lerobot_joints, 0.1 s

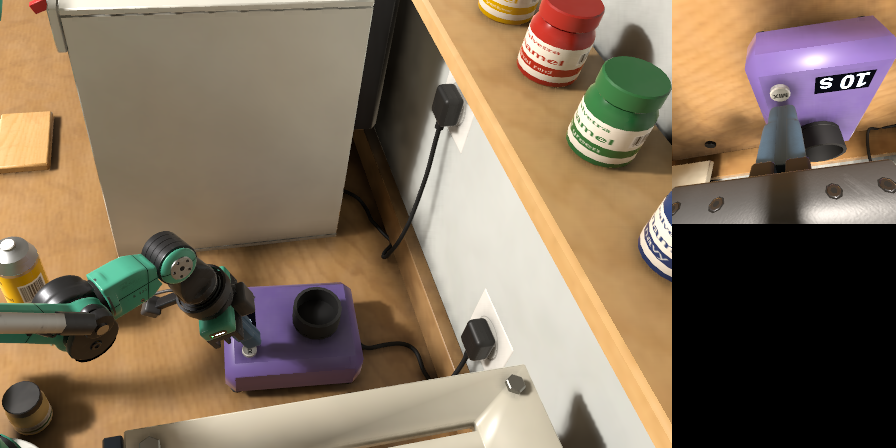R joints -30 1 136 -14 69 35, 287 121 98, 43 -1 -90, 3 100 0, 0. Camera 230 -271 764, 22 62 -75, 97 -22 10
{"j1.pos": -30.4, "j2.pos": 1.4, "j3.pos": 136.1, "j4.pos": -14.3, "j5.pos": 68.6, "j6.pos": 34.7, "grip.pos": 0}

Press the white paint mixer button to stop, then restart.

{"j1.pos": -30.5, "j2.pos": 0.5, "j3.pos": 135.3, "j4.pos": -14.3, "j5.pos": 68.6, "j6.pos": 34.8, "grip.pos": 53}
